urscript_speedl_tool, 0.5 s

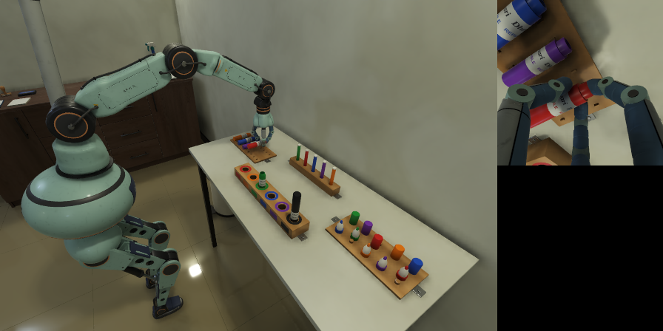R 56 559 983, 1 100 0, 86 0 -50, 20, tips 0 -19 147, 13 8 145, -17 11 146. Base. Camera 609, -1 58 82, 100 2 0

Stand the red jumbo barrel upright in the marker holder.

speedl(in_tool([-0.073, 0.011, -0.152, -0.41, 0.39, 0.02]), a=5)
rq_move(246)
set_thumb([0.000, 0.000, 0.000])
set_index([0.000, 0.000, 0.000])
set_middle([0.000, 0.000, 0.000])
set_base([0.000, 0.000, 0.000])
